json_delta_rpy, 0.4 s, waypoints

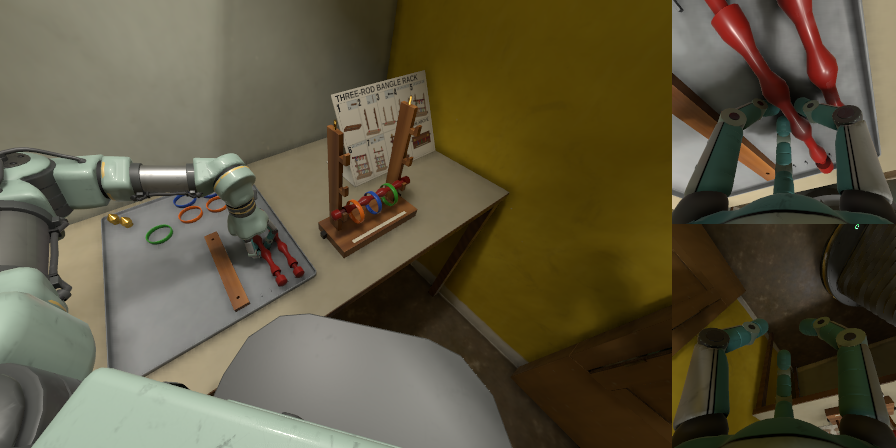R 233 -480 142, 0 0 -100, 19 98 0, 42, tips 0 -29 147, 25 14 146, -25 14 146. L 437 303 20, 0 0 -100, 73 -69 0, 17, tips 0 22 146, 13 -7 147, -11 -7 147. Base. Head 12 48. Camera 101 16 553, 65 14 -75, 21 -98 0

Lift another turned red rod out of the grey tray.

{"right": {"position": {"x": 0.2, "y": -0.1, "z": -0.1}, "rotation": {"roll": 0.1, "pitch": 0.1, "yaw": -0.1}, "index": {"index_x": 0.1, "index_y": 0.0, "index_z": 0.0}, "middle": {"middle_x": -0.1, "middle_y": 0.0, "middle_z": -0.1}}, "left": {"position": {"x": 0.2, "y": 0.1, "z": -0.1}, "rotation": {"roll": 0.2, "pitch": -0.2, "yaw": 0.2}, "grip": 0.05, "thumb": {"thumb_x": 0.0, "thumb_y": 1.1, "thumb_z": 0.0}, "index": {"index_x": -7.4, "index_y": 4.1, "index_z": -0.3}, "middle": {"middle_x": 6.7, "middle_y": 4.5, "middle_z": -0.8}}, "base": {"forward": -0.4, "left": 0.7, "turn_left": 0.0}, "head": {"pan": -0.1, "tilt": 0.0}}
